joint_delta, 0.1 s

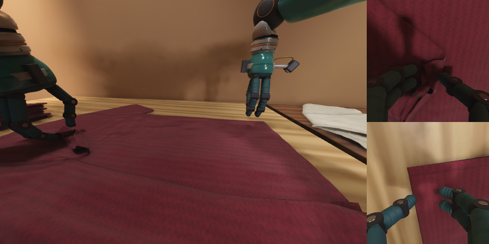R joints 114 43 -82 73 -81 87 54, 579 -81 50, -8 0 -100, -100 1 8, 34, tips 0 -26 145, 12 25 146, -12 25 147. L joints 122 116 -112 140 -101 64 55, 358 367 35, 18 2 -98, 98 7 18, 34, tips 0 26 146, 12 -25 147, -12 -25 147. Torso joints 389. Base. Head 15 22. Camera 186 24 151, 90 24 -37, 26 -97 0

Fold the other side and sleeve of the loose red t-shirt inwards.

Rt500499500i500501500m500500500 L493478497486495488510500t500500500m500500500
